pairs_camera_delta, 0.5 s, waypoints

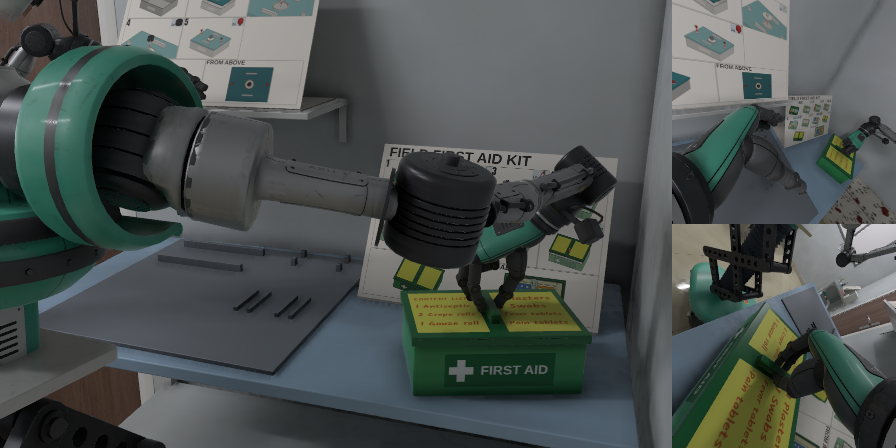R 220 109 982, -1 86 50, -100 -3 2, 10, tips 14 33 124, 24 57 126, 6 58 125, -10 43 56, -22 42 51. L -260 -209 1098, 72 64 -25, -55 32 -77, 96, tips 15 12 123, 21 -106 124, 4 -106 125, -13 -107 122, -28 -104 102. Base. Camera 507, -1 -96 -29

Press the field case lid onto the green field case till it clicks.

R: position x=+0 y=+1 z=-1 grip=+12 thumb thumb_x=+0 thumb_y=-7 thumb_z=+0 index index_x=-1 index_y=+9 index_z=+0 middle middle_x=+0 middle_y=+7 middle_z=+0 ring ring_x=+0 ring_y=-1 ring_z=+1 little little_x=+0 little_y=-1 little_z=+1 | L: position x=-1 y=+0 z=+0 | base forward=+0 left=+0 turn_left=+0.0
